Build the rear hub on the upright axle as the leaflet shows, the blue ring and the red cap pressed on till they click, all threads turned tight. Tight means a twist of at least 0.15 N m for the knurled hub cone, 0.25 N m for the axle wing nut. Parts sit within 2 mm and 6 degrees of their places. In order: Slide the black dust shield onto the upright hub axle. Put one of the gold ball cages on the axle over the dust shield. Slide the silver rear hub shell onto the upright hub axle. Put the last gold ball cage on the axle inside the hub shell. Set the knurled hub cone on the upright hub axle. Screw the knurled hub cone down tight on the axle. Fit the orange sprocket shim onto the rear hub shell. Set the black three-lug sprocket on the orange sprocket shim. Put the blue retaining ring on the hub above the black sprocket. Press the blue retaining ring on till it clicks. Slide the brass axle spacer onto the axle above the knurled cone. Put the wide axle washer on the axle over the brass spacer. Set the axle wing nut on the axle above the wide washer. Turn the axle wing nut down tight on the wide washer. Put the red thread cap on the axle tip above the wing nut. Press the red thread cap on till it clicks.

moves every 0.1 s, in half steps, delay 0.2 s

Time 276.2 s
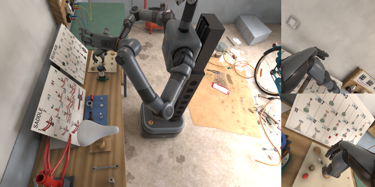C552 R428720500502600500403502525032t517523623i526571625m506572624r487540567e499653570 L450606426455515588589509545096t517513622i529394623m506393625r482393621e539670359

Rt500504500i500497500m500498500
Rt501511498i499494499m500494499r500500498
Rt500500501i500499500m500499500r500500501
R500508502t500496501i500503501r500500501
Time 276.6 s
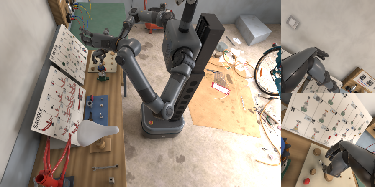C552 R427721500500600500404500527024t517527623i525567624m506568624r487541566e499654569 L450606426455515588589509545096t517513622i529394623m506393625r482393621e539670359

R500520502498502500500i500504501
R500528502m500502501
R500528502t500498500
R502524502
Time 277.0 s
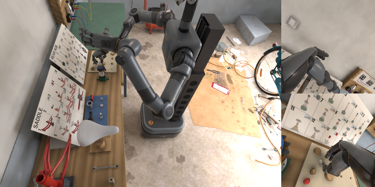C552 R427724500500600500404500528025t517526624i525568625m506568624r487541567e499656569 L450606426455515588589509545096t517513622i529394623m506393625r482393621e539670359

R502520502
R500512500
hold
hold
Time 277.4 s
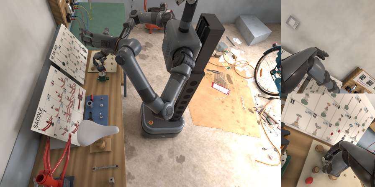C552 R427729500500600500404500528027t517525624i525568625m506569625r487541567e499658569 L450606426455515588589509545096t517513622i529394623m506393625r482393621e539670359

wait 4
Rt500506500i500495500m500495500
hold
Ri499494500m500494500
R500502500t501507500i499494500m500494500
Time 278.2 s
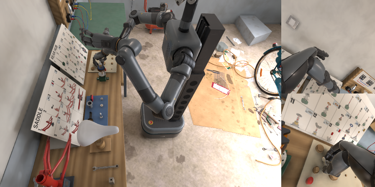C552 R428728500500600499404500528022t516526624i525565625m506565625r487541567e499658569 L450605426455515588589509545096t517513622i529394623m506393625r482393621e539670359

Rt501507500i499494500m500494500
Rt501508500i499494500m500494500
Rt501510499i499494500m500494500
Ri499494500m500494500
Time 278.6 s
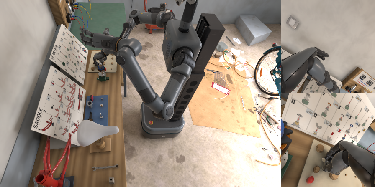C552 R428728500500600499404500528012t516529625i524558625m506558625r487541567e499658569 L451605426455515588589509545096t517513622i529394623m506393625r482393621e539670359

Rt501509498i500497499m500498499
Rt501512496i500496497m500497497r500500497
Ri500497498
Rr500500497
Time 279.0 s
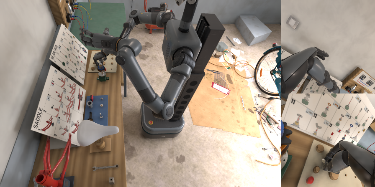C552 R428728500500600499404500528009t516530625i524556625m506557625r487541566e499658569 L450605426455515588589509545096t517513622i529394623m506393625r482393621e539670359

Rm500496498r500500497
hold
Rr500500497
R498492502
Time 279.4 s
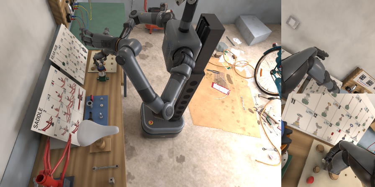C552 R428728500500600499404500528009t516532624i524557625m506557625r487541562e499658569 L450605426455515588589509545096t517513622i529394623m506393625r482393621e539670359

R498478500500498500500r500500497
R500458494500494500500
R505442484500488500500e497466508
R510428471500480500500t502510498i500495498m500495498r500501499e496458506
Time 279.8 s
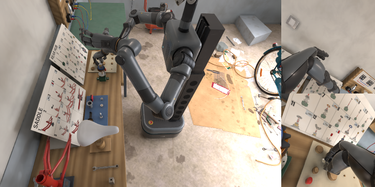C552 R427724500500600500403500526009t516532624i524557625m506558625r487541559e499656569 L450606426455515588589509545096t517513622i529394623m506393625r482393621e539670359

R513418459500474498500
R514412453500472498500
R516412447500472500500
R518414443500472500500
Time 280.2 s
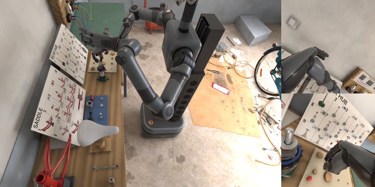C552 R430707492500600500400500509009t516532624i524556625m506558625r487542558e498648570 L450606426455515588589509545096t517513622i529394623m506393625r482393621e538670359

R518418443500472498500t502508498i500497499m500496498e487460483 Le500500500
R518426443500474498500r500500501e488464477
R516436445500478500500i500496499e488468477
R516454451500482500500t501508498r500500502e488478475
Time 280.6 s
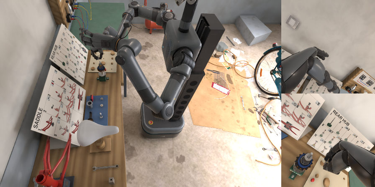C552 R434690479501600500401500488009t516532624i524557625m506558625r487542558e496640567 L450606426455515588589509545096t517513622i529394623m506393625r482393621e538670359

R513468457500484500500
R510484471500490500500
R503492486498496500500
R500498498
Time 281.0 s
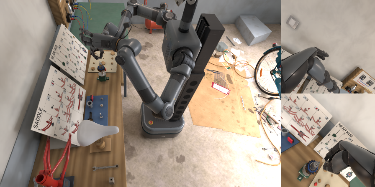C552 R437682470500600500403500477009t517532624i524557625m506558625r487542560e494637562 L450606425455515588589509545096t517513622i529394623m506393625r482393621e538670359

hold
hold
hold
R507504492496500504500
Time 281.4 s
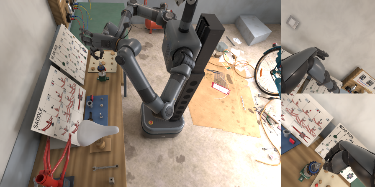C552 R437682470500600499403500476009t516532624i524557625m506558625r487542560e494637562 L450606426455515588589509545096t517513622i529394623m506393625r482393621e538670359

R511506487491500507500
R513508487489500507500
R511508489490500505500
R506508494494500504500
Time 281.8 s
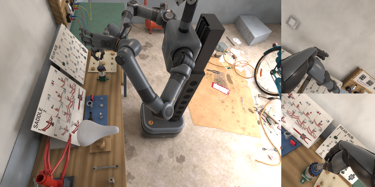C552 R439683468497600495403495477009t516532624i524557625m506558625r487542560e494639563 L450606426455515588589509545096t517513622i529394623m506393625r482393621e538670359

R502508498
R500516500
R500522500
R502524500
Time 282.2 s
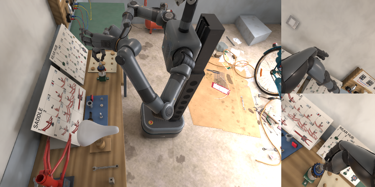C552 R439686467495600492403493477009t516532624i524557625m506558625r487542560e495641564 L450606426455515588589509545096t517513622i529394623m506393625r482393621e538670359

R502522500
R500514500
R500506500
Rt500507498
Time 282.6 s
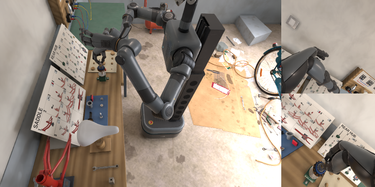C552 R439690467495600492403493477009t516532624i524557625m506558625r487542560e495643564 L450606426455515588589509545096t517513622i529394623m506393625r482393621e538670359

hold
Rt500505499i500497499m500497499
R504496500t500502500i500499500m500499500
R504492502t501500500i500501500m500501500
R504492502t500499500i500501500
Rt500498500i500501499m500501499
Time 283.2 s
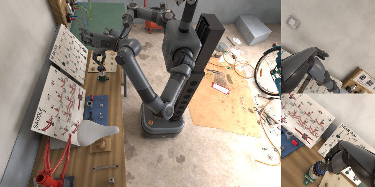C552 R440690467495600492403493477010t516532624i524558626m506559625r487542560e495643564 L450606426455515588589509545096t517513622i529394623m506393625r482393621e538670359

Rt500497500i500502500m500502500
Rt500494500i501507500m500505500r500500501
R500500496t500491500i501512500m500511500r500499503
R497500490t500487499i501515499m500514499r500499505
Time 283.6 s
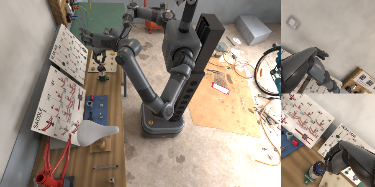C552 R440689467495600492403493477015t516530624i525560625m506561625r487542560e495643565 L450605426455515588589509545096t517513622i529394623m506393625r482393621e538670359

R493500483502500496500t500485499i502516499m500517499
R490500479503500490500i501512500m500512500r500500503
R482500477503500488500r500500502
R476502476503500490500
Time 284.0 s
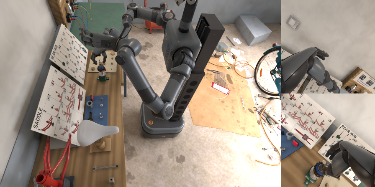C552 R439689465497600493403496477046t516515624i526578624m506578624r487541565e493643561 L450606426455515588589509545096t517513622i529394623m506393625r482393621e538670359

R467504479503500490500e485492463
R461504487503500488500e487488465
R458502499501500490500e490494475
R459502511501500490500
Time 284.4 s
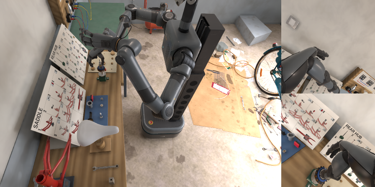C552 R434690460506600495403505476056t516509623i527582625m506582625r487541567e490641553 L450606426454515588589509545096t517513622i529394623m506393625r482393621e538670359

R464504525503500490500t500504500
R473504534503500490500
R489504541503500488500t499505500
R507504543503500490500t498504500
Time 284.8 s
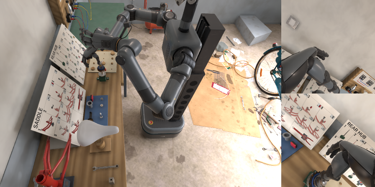C552 R426690463514599496404513476057t518508624i527582625m506582625r487541567e489641550 L450606425454515588589509545096t517513622i529394623m506393625r482393621e539670359

R521502538502500494500t495504500
R536502523t495500500
R542502505t496497500
R541502487t497495500
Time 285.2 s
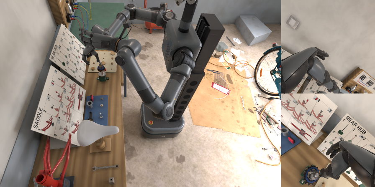C552 R428691470520598498405519477049t518516624i527582625m506582625r487541567e491641556 L450606425455515588589509545096t517513622i529394623m506393625r482393621e539670359

R530500470t499493500
R517500461t500493500
R501498458t502493500
R487498463t503496500
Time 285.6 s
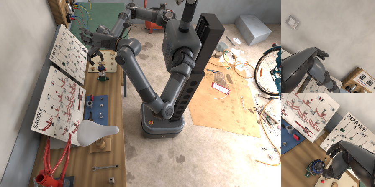C552 R435691467520598498405519477052t513514623i527582625m506582625r487541567e491641555 L450606426455515588589509545096t517513622i529394623m506393625r482393621e538670359

R472498470t505498501e489494465
R463500483t505501501 L500500498
R462500501t505504501
R463500517t503507500
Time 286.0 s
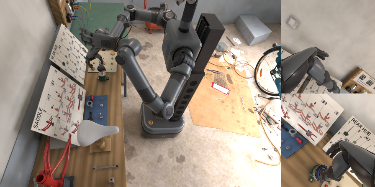C552 R432691460521598498405520477061t515505623i527582625m506582625r487541567e488641548 L450606426455515588589509545096t517513622i529394623m506393625r482393621e539670359

R473500532t501508500
R485500541t499509500
R501500542
R515500541t496506500
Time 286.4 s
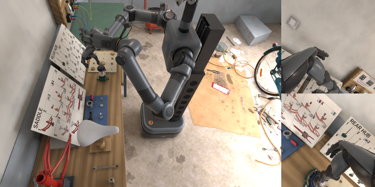C552 R426691463520598498405519477057t521508624i527582625m506582625r487541567e489641549 L450606425454515588589509545096t517513622i529394623m506393625r482393621e539670359

R530502532t494504499 L500500506
R539504519t494499499
R540502499t495496500
R538500481t496492500e500496502 L502498498
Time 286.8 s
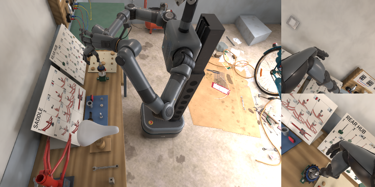C552 R430691470520598498405519477046t519519623i527582625m506582625r487541567e491641557 L450606426455515588589508545096t517513622i529394623m506393625r482393621e538670359

R527500464t498491500e493496483
R511500457t500492500e488498471
R495500458t502493501e487500463
R479500464t504496501e487502461 L500500498
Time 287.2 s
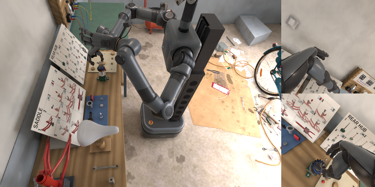C552 R436691466520598498405519477053t512513623i527582625m506582625r487541567e490641554 L450605426455515588589509545096t517513622i529394623m506393625r482393621e538670359

R468500477t505499501e490500467
R461498491t505503500 L500500498
R461498511t504505500 L500500500
R468500522t503507500
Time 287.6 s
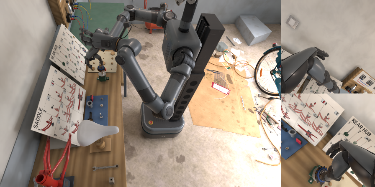C552 R431691460521598498405520477061t515504624i527582625m506582625r487541567e488641547 L450606426455515588589509545096t517513622i529394623m506393625r482393621e539670359

R478500520t501507500
Rt499508500
Rt498506500
Rt497505500
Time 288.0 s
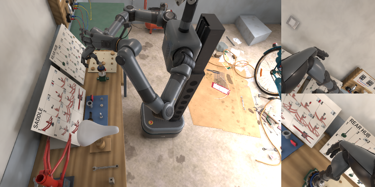C552 R426691462520598498405519477057t520509624i527582625m506582625r487541567e488641547 L450606425454515588589509545096t517513622i529394623m506393625r482393621e539670359

hold
R499500512t497502500
R500500526t497501500
R505502535
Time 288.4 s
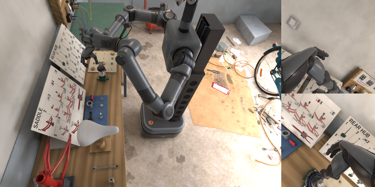C552 R425691463520598498405519477052t519513624i527582625m506582625r487541567e488641548 L450606425454515588589509545096t517513622i529394623m506393625r482393621e539670359

R513502535t496499500
R524500528t496497500
R533500517
R536502503t498495500
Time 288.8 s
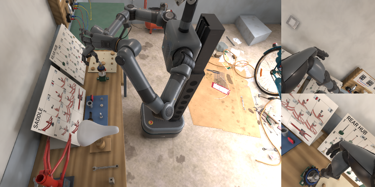C552 R427691469520598498405519477050t517516624i527582625m506582625r487541567e490641555 L450606425455515588589509545096t517513622i529394623m506393625r482393621e539670359

R537500491t499493500
R532500478
R522498470t501493500e495492484
R509498465
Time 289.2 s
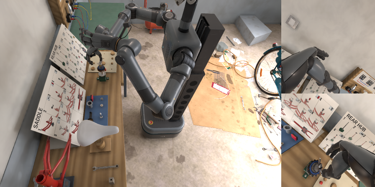C552 R434692469520598498405519477052t514513624i527582625m506582625r487541567e491641557 L450606426455515588589509545096t517513622i529394623m506393625r482393621e538670359

R497500462t503496500
R485500467t504499500
R474498474t505501500
R467498487t504503500
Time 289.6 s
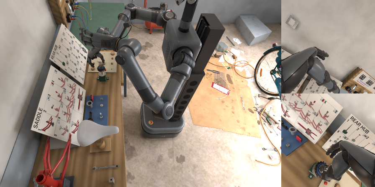C552 R435692462521598498405519477059t514506623i527582625m506582625r487541567e489641551 L450606426455515588589509545096t517513622i529394623m506393625r482393621e539670359

R464500499t503505500
R467500512t502506500
R472500522t501507500
R479500533t500507500
